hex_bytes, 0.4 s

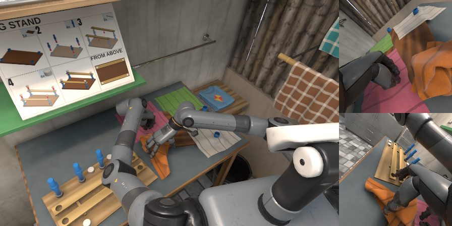R 22 833 585, -2 100 -1, -90 -2 -43, 94, tips 16 -9 123, 29 102 125, 6 102 125, -18 103 121. L -57 896 771, 0 100 2, -79 1 -61, 3, tips 17 -37 122, 24 -57 123, 6 -57 124, -13 -54 121. Base. Camera 1730, 5 71 70, 100 -7 0

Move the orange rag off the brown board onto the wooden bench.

81A7E99A38378037EC038800800800800800800800800800800800800800800800800800800EBB800800800800800800800800800800800800800800800
